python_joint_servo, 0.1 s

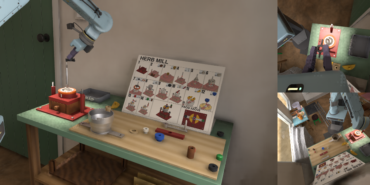R joints -30 41 11 79 -2 99 23, 423 400 264, -59 25 -76, 39 92 0, 19. Torso joints 480. Base. Camera 409 -626 429, 29 91 -30, 96 -28 7
arm.servo_j([-0.524, 0.709, 0.188, 1.381, -0.038, 1.728, 0.403])
arm.gripper.move(0.019)
torso.move(0.480)
base.move(0.000, 0.000, 0.000)

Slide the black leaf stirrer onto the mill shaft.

arm.servo_j([-0.536, 0.712, 0.192, 1.373, -0.046, 1.734, 0.404])
arm.gripper.move(0.000)
